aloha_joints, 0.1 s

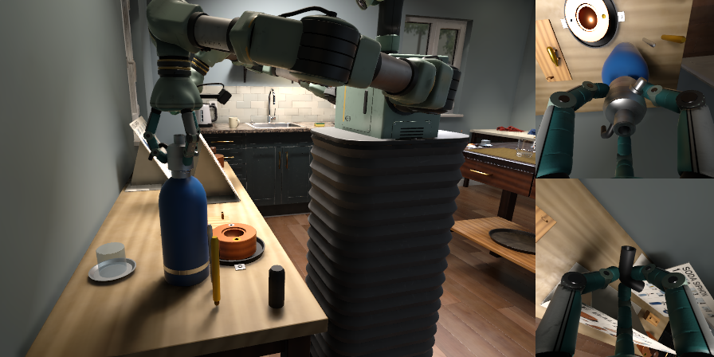R joints 116 48 -105 102 -128 87 -76, 617 -290 328, 57 -7 -82, 21 -95 22, 15, tips 0 -15 145, 14 9 146, -13 7 146. L joints 98 29 -85 71 -130 125 114, 595 199 265, 0 -1 -100, -41 91 -1, 43, tips 0 29 146, 25 -16 146, -25 -15 146. Torso joints 434. Base. Camera 587 851 391, -24 -93 -26, -97 25 1
[1.713, 0.503, -1.480, 1.244, -2.263, 2.184, 1.986, 0.30, 0.000, 0.029, 0.146, 0.025, -0.016, 0.146, -0.025, -0.015, 0.146, 2.031, 0.844, -1.838, 1.773, -2.240, 1.524, -1.328, 0.10, 0.000, -0.015, 0.145, 0.014, 0.009, 0.146, -0.013, 0.007, 0.146, 0.434, 0.000, 0.000, 0.000]

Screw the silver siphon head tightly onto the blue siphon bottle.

[1.749, 0.500, -1.562, 1.233, -2.172, 2.115, 1.466, 0.20, 0.001, 0.006, 0.136, -0.007, 0.003, 0.126, 0.006, 0.002, 0.128, 2.030, 0.842, -1.838, 1.770, -2.239, 1.523, -1.330, 0.00, 0.002, -0.005, 0.140, -0.006, -0.002, 0.133, 0.003, 0.003, 0.138, 0.434, 0.000, 0.000, 0.001]
